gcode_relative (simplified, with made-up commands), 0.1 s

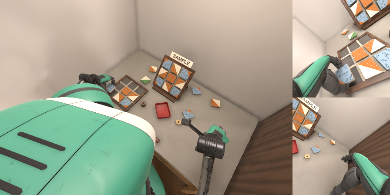R 401 -49 263, 0 -1 -100, 98 19 0, 96, tips 15 -12 123, 21 106 124, 4 106 125, -13 107 122, -28 104 102. L 165 579 65, 3 0 -100, -91 -42 -3, 55, tips 15 -13 124, 24 -82 126, 6 -82 125, -11 -43 56, -22 -42 51. Base. Camera 91 -81 890, 26 47 -85, 87 -50 -1

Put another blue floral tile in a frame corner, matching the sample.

T2 G91 G1 X1.4 Y-3.6 Z-4.8 A0.2 B0.1 C-1.5 S39.9
T2 M100 (thumb) 0.4 -0.9 0.0
T2 M100 (little) 0.6 1.0 0.1
